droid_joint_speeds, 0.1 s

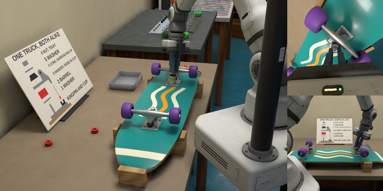R joints -2 36 102 13 53 -14, 555 54 957, -19 18 -97, 10 -98 -20, 13. Torso joints 553. Base. Camera -651 718 1489, 83 -36 -43, -41 -91 -3

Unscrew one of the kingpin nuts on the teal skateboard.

[0.00, 0.00, 0.00, 0.01, 0.01, -0.25, 1.00, 0.000, 0.000, 0.000, 0.00]
